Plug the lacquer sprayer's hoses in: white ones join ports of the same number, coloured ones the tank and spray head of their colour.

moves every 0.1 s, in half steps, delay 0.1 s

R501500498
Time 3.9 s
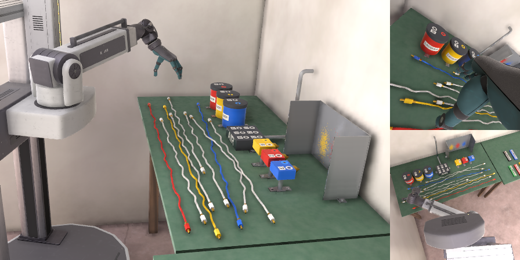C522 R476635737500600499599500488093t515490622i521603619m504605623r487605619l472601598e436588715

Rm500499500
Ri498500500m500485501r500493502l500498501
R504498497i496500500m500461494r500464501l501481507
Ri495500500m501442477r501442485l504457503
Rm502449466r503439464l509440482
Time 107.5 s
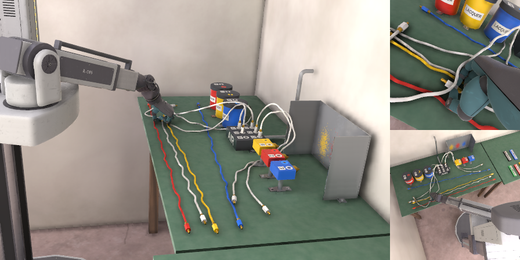C522 R472682706481596523597514522000t518536604i519558602m507533579r492530572l483531563e443622664

Ri500500501m500500499l500500501
Rt499502499i500498500m500501502r499500501l500500504
Rt500504498i501496499l500501504
R503500499m500501501r500501500l500501502
R503492499r500500498
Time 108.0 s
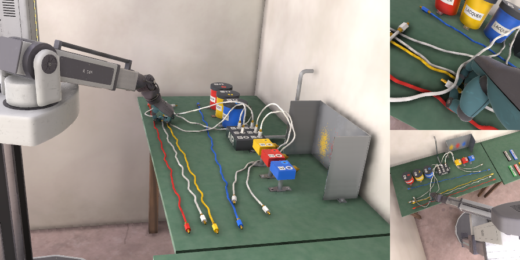C522 R472681706481596523597514522000t518536604i519558603m507534579r492530572l483531564e443622664

R501482498t500505497i500495498m500499498r500500497l501500499
R501476498t500506497m500499497r500499496l501500498
R501472498t500507496i501494497m500499496r500499496l501500498
R501468498t500508496i501493497m500499496r500499496l501500498
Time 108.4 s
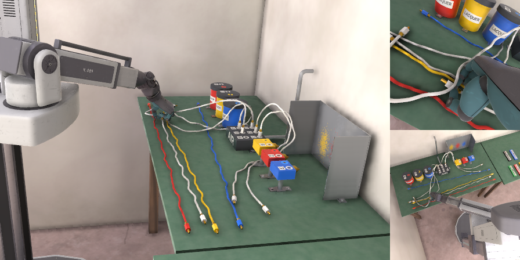C522 R472677706481596523597514522000t518536604i519558603m507533576r492529570l483531562e443618664

R501468498t501509495i502493496m500500496r500500496l501500498
R503480499
Rt501510494i501492495m500500497r500500496l500500498
hold
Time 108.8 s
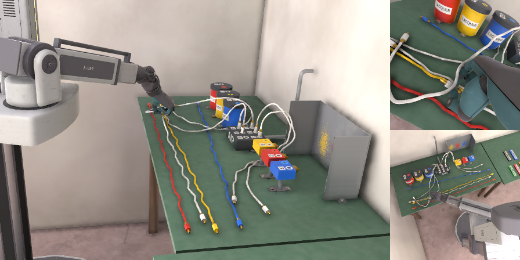C522 R472673706481596523597514522000t518536605i520557603m507533572r492529567l483531559e443615664

hold
Ri502493496m500500498r500500497l501500499
hold
hold
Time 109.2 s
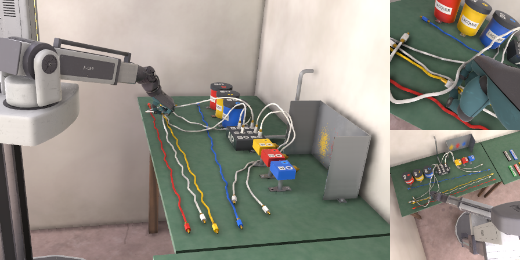C522 R472673706481596523597514522000t518536605i520557603m507533570r492529564l483531557e443615664

hold
hold
R501462498487496494500t501511493i500491495
R504424497474490485500t502516489i501487491m500500501
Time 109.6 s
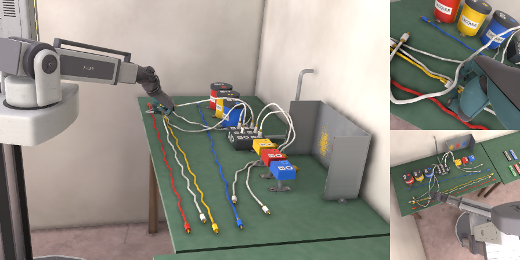C522 R472668706484597516597512523000t518536605i519557603m507533570r492529564l483531557e443612665

R515408492462490478500t502517489i502486491
R527408487453494478500i503486490
R533414483446498477500t502518488i503486490
R537424480446502477500
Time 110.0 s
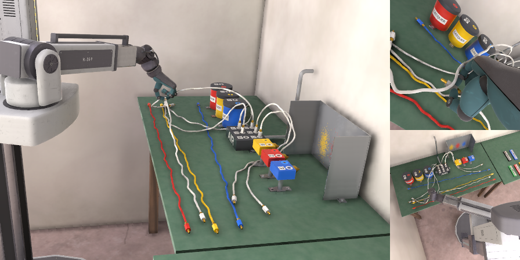C522 R477651702498599486597505524000t518537605i519557603m507533571r492529564l483531557e441596676

R543432477446506479500
R547438472446508479500
R555450467445508481500
R565458461445508481500
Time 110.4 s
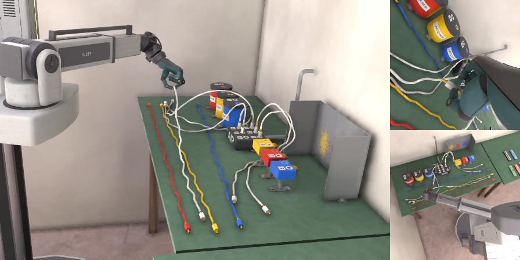C522 R488638695511585449598499519000t518537605i519557603m507533571r492529564l483531557e445591689

R576466451445506481500
R584474444445498484500
R590482438451484486500
R589490435456470489500
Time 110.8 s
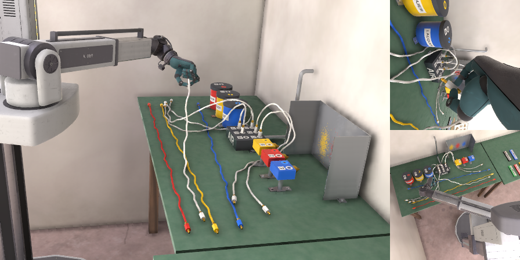C522 R505631683521558422597495523000t518537605i519557603m507533571r492529564l483531557e456597692

R581496438466458492500
R574500443473450495500
R566502444479444496500
R563504447483442498500
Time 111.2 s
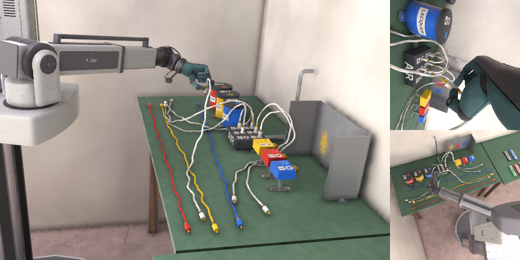C522 R523630671551540424584499555000t518537605i519557603m507533571r492529564l483531557e461602672

R558508447487442500500
R557510448489442499500
R557512448492442498500
R558518447495440497500
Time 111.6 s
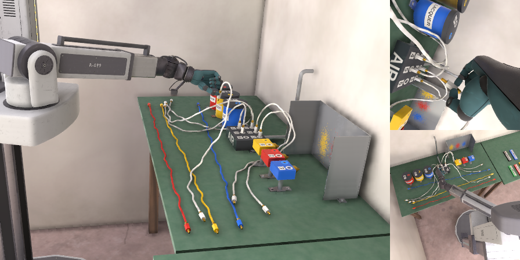C522 R536632662578534447554505584000t518537605i519557603m507533571r492529564l483531557e466605646

R558528447496440496500
R557534450498442495500
R552544455500446496500
R548548459504450493500
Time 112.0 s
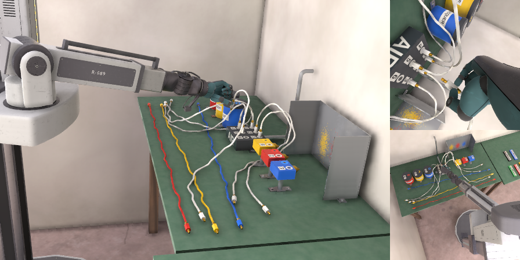C522 R548639653594530483516506599000t518537605i519557603m507533571r492529564l483531557e478612621

R547556465506452492500
R550564472509452491500
R546566480507462495500
R536558491504480497500
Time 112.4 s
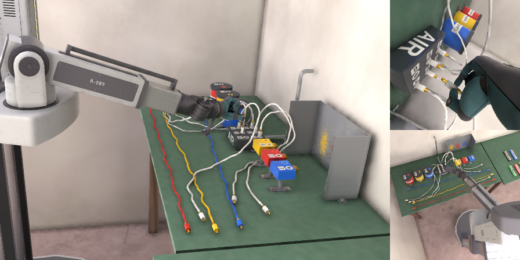C522 R559653648595524518482501598000t518537605i519557603m507533571r492529564l483531557e494626605

R522538500503492499500
R509516500
hold
hold
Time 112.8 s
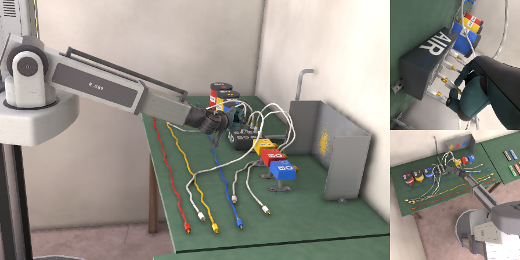C522 R561657649595524520480500598000t518537605i519557603m507533571r492529564l483531557e498631604

hold
hold
hold
hold
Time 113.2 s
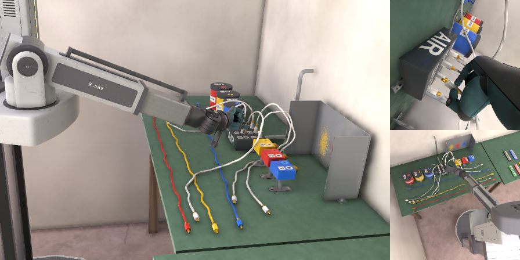C522 R561657649595524520480500598000t518537605i519557603m507533571r492529564l483531557e498631604

hold
hold
hold
hold
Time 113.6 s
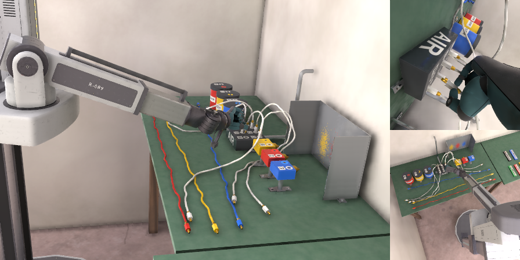C522 R561657649595524519480500598000t518537605i519557603m507533571r492529564l483531557e498631604

hold
hold
R507512495
R510522489
R506520492
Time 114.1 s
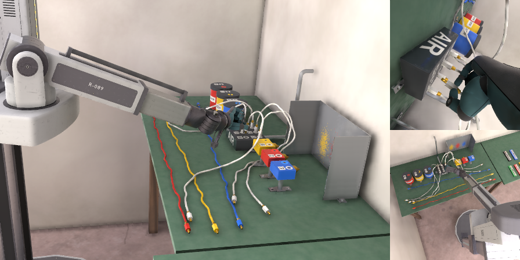C522 R562659648595524519480500598000t518537605i519557603m507533571r492529564l483531557e499633603

R502514496
R500510500
R500508500
R497506501
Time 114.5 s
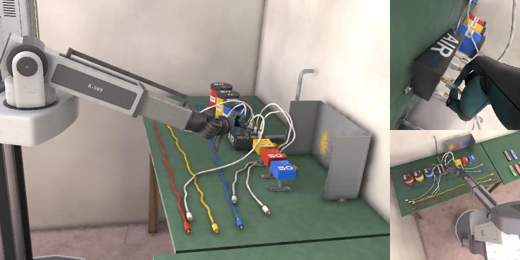C522 R562661648595524520480500598000t518537605i519557603m507533571r492529564l483531557e499636604

R496506503
hold
R499504502
hold
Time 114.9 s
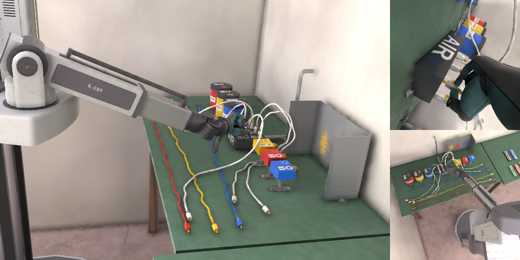C522 R561662648595524519480500598000t517537605i519557603m507533571r492529564l483531557e499636604

R500502500
hold
hold
hold
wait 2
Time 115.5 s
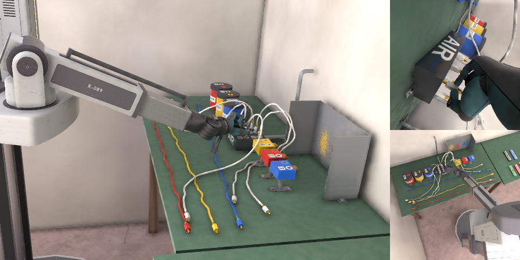C522 R561662649595524519480500598000t517537605i519557603m507533571r492529564l483531557e499636604

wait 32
Rt504518488m500500499
hold
hold
hold
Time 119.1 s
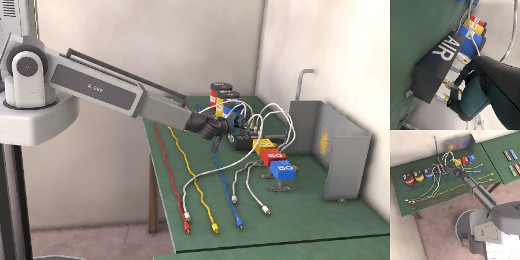C522 R561662649595524519480500598000t517537605i519557603m507533570r492529564l483531557e499636604

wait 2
R500504500t505521484i504483487
R499506497t506530474i506476478m500500501l501500501
R502508496t507532470i507474474
R504512497t507532469
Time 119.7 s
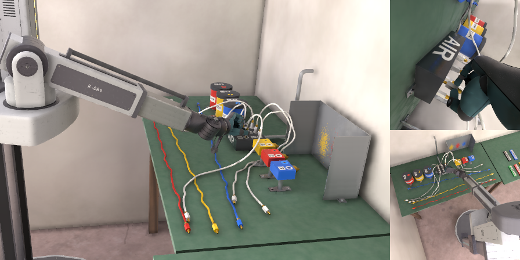C522 R561663648595524519480500598000t517537605i519557603m507533571r492529564l483531557e499637604

R504514497i508474473
R504516496m500500499
R506520496
R505522498
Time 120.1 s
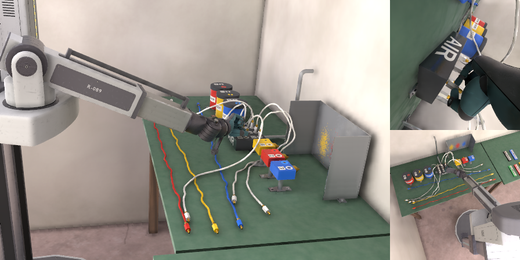C522 R561664648595524520480499598000t516539604i519558603m507533570r492529564l483531557e499638604

R505524498t507530470i508473472
R504524497
hold
R506516496
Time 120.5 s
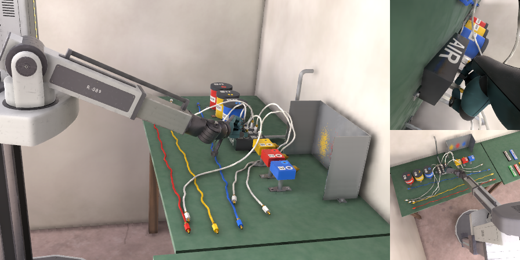C522 R561666648595524520480499598000t514540604i519560603m507533570r492529564l483531557e499639604

hold
Rt509529472
R505514498t509528474i508472475l501500500
R504506497t508524479i506474479m500499499r499500498l500500499
R503498499t507521483i505477483m500499498r499500497l500500498
R503490499498500499500t506517486i504480487m500499498r500499497l500500498
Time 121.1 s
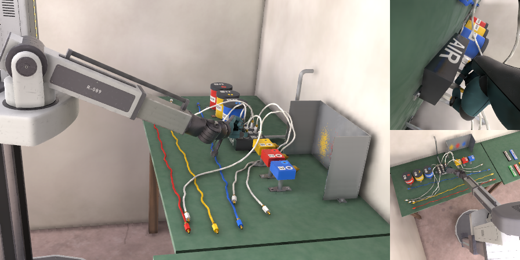C522 R561665648595524520480500598000t514540604i519559603m507532569r492529563l483531556e499639604

R504484500t505513490i503484491m500499498r500499497
R506478501t503509493i502489495l501500499
R508476502t501506495i501493497m500500501r500500499l501500500
R509480500t498506496i499494498r500501501l501500501
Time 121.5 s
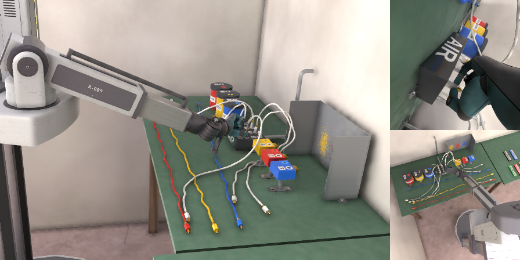C522 R562662649595524520480500598000t519537604i522558603m507531568r493528561l483531554e499636604

Rt497505497i497495498m500501502l501500502
Rt500503498m500501502r499501501l501500503
Rm500501503r499501501l501500504
Rm500501505r499501503l501500505
Rt500504498m500501507r499501505l500500507
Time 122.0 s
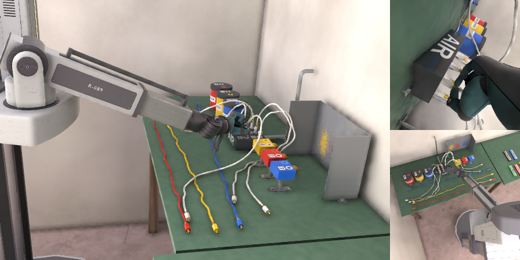C522 R562662649595524520480500598000t518538604i519556603m507532571r492529564l483531557e499635604

Rm499501507r499501506l500501507
R504500497m499501506r500501505l500501506
R506504496m500501505
R506506496r500500501l501500503
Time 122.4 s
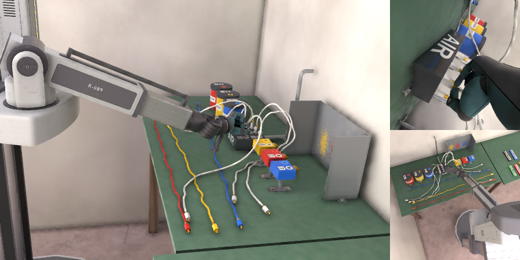C522 R562662649595524520480500598000t518538604i519557603m506533579r492530572l482531564e499636604

R509508496m500501502r500500501
R509512496
R510512494
hold
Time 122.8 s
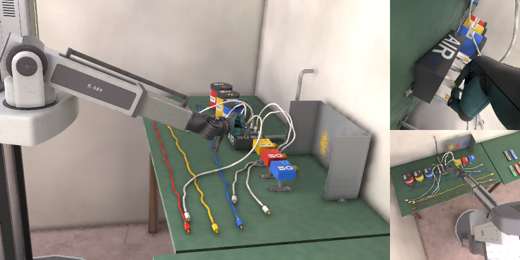C522 R562662649595524520480500598000t516539603i519557603m507534581r492530574l483531566e500636604

Rt502505498i501494498r500500499
hold
R509510496t502506497i501493497m500500499r500500498
R509512496
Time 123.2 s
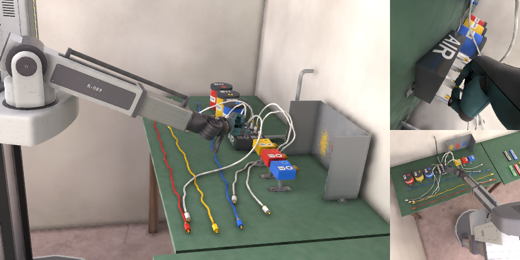C522 R562663649595524520480500598000t516539602i519557602m507534581r492530573l483531566e500636604

R507514495t503507497i502492497m500500498r500499497l500500499
R507516495
hold
R509516496t503503499i500495498
R510516494t502503499m500500501r499500500l501501501
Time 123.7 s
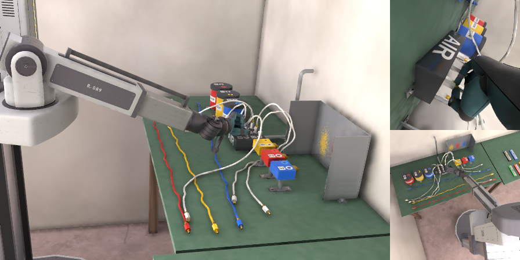C522 R562663649595525520480499598000t515539603i520558603m507534579r492530572l482531564e500637604

R509516491
R505516494
R504514496m500500502r500500501l500500502
R505514498
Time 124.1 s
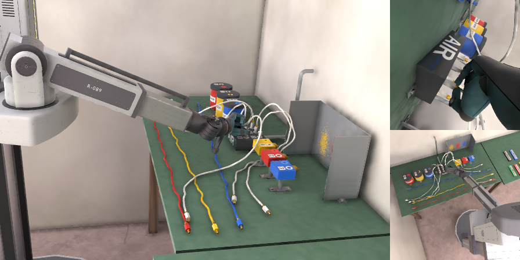C522 R562663648595525520480499598000t514539603i519558603m507534581r492530573l482531565e500637604

R507514499
R509512496
hold
R510510494
hold
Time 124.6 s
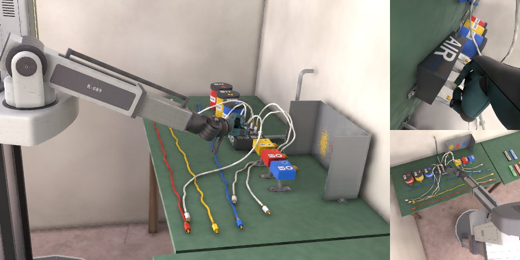C522 R561663649595524520480500598000t513539603i519558603m507534582r492530574l482531566e500637604

hold
R504504496t505502499i500496499l501501501
R499500497500500500500t505497501i500501501m500501502r500501502l501501502
R499500497t504492501i499507502m500501503r500501503l500501503
R496500496t503491501i499508502r500501503l500501504
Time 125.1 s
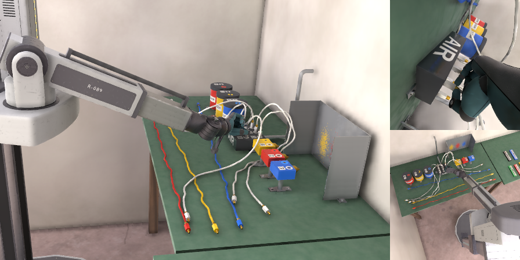C522 R561663649595525520480500598000t514536603i519560604m507535583r492531576l482532567e499636604

R471496490t503491502i498508502m499501503r500501502
R442490486t502496500i499504501
R413484481i500501500
R402476477
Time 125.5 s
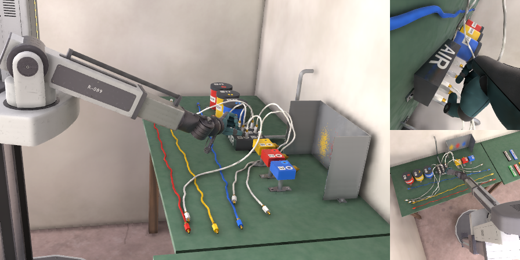C522 R550661646595524520480500598008t518528604i518567605m506536586r492532578l482532570e487634601

R408452478
R428428488502502501500
R457412519512508508500
R479406550521516515500
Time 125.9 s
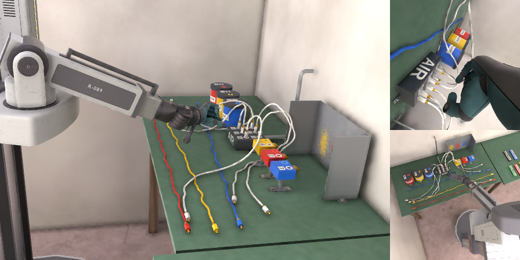C522 R533644647595527517484494599008t518528604i518567605m506536586r492532578l482532570e471621600

R479416572530522524500
R467428584536524531500
R454440591536524536500
R446448594537522541500
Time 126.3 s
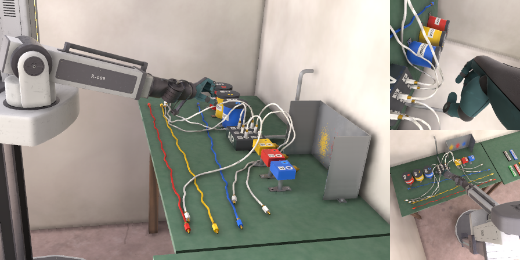C522 R526632663589544510504471596008t518528604i518567605m506536586r492532578l482532570e462607617

R442456594538524544500
R441462591539526547500
R437466585537528550500
R434470578538530553500
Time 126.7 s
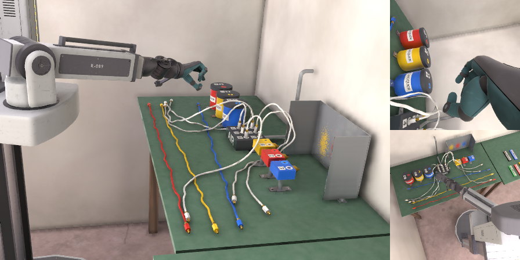C522 R512624683571570510536453581008t518528604i518567605m506536586r492532578l482532570e452596635

R430476568537530555500
R431482561535532556500
R438486565529534557500
R448490572525536557500
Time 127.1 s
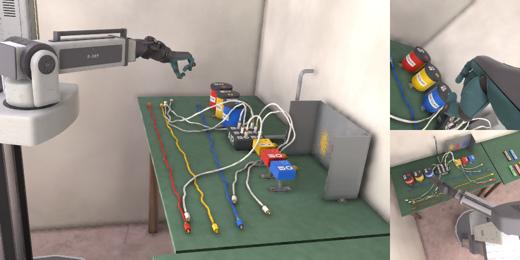C522 R496621698539590516573458555008t518528604i518567605m506536586r492532578l482532570e444585651

R459490587522538558500
R469492601519538556500
R485494605512536551500
R501496601507532544500
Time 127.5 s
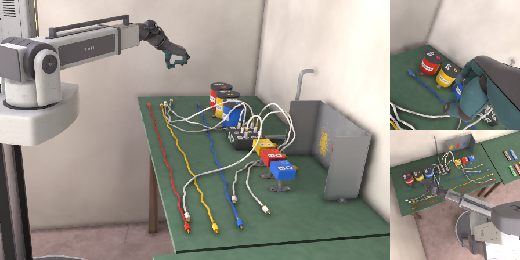C522 R487620720506597523596488526008t518528604i518567605m506536586r492532578l482532570e446576675

R508498587505526534500
R511498568503518526500
R508498538500510513500
hold
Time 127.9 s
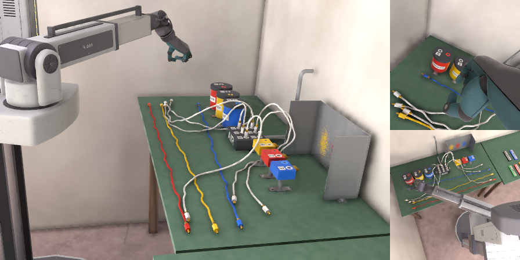C522 R488620735490596525599507511008t518528604i518567605m506536586r492532578l482532570e454571693

hold
hold
hold
hold
B502503500
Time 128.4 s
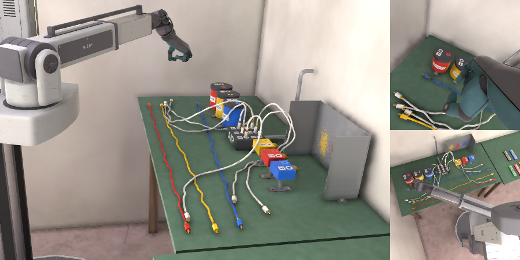C522 R488620735491596525599507511008t518528604i518567605m506536586r492532578l482532570e454571693

B508513500
B516527500
B523538499
B528544499
